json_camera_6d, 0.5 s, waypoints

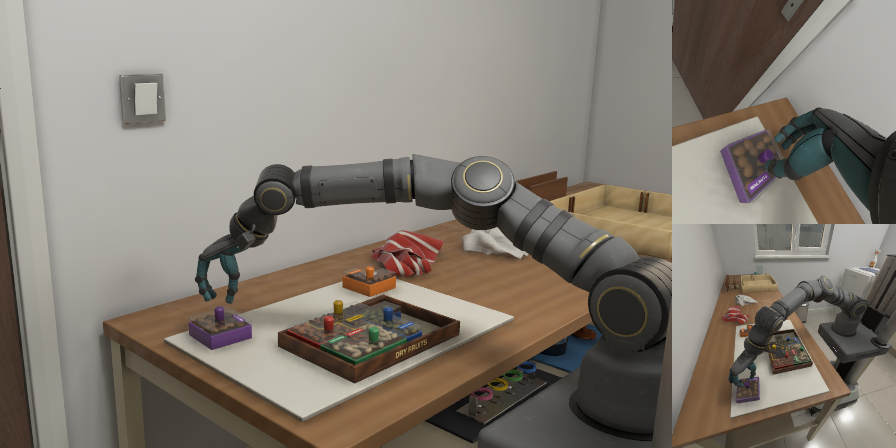R -195 118 1170, -1 97 25, -90 -12 42, 25, tips 13 20 105, 20 58 105, 5 58 105. Base. Camera 498, 1 -97 -25
{"arm": {"position": [-0.195, 0.118, 1.170], "rotation": [-0.435, 0.226, -0.872, -0.901, -0.116, 0.419], "gripper": 0.025, "thumb": [0.013, 0.020, 0.105], "index": [0.020, 0.058, 0.105], "middle": [0.005, 0.058, 0.105]}, "base": [0.000, 0.000, 0.000]}

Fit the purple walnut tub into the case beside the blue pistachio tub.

{"arm": {"position": [-0.194, 0.139, 1.176], "rotation": [-0.441, 0.226, -0.869, -0.897, -0.114, 0.426], "gripper": 0.013, "thumb": [0.013, 0.028, 0.105], "index": [0.020, 0.051, 0.105], "middle": [0.005, 0.052, 0.105]}, "base": [0.000, 0.000, 0.000]}
